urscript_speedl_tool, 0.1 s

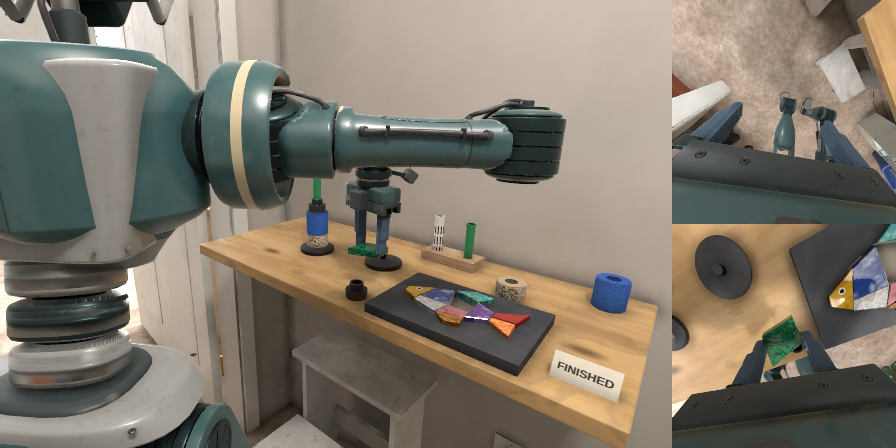R 72 260 744, 0 100 1, 59 1 -81, 51. L -504 184 829, 0 100 0, 100 0 -5, 110. Base. Camera 357, 0 28 96, 100 -1 0

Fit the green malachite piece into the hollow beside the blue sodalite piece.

speedl(in_tool([0.050, 0.108, 0.000, 0.03, 0.01, 1.21]), a=5) # right
rq_move(153) # right
speedl(in_tool([0.000, 0.000, 0.000, 0.00, 0.00, 0.00]), a=5) # left
rq_move(0) # left
set_base([0.000, 0.000, 0.00])
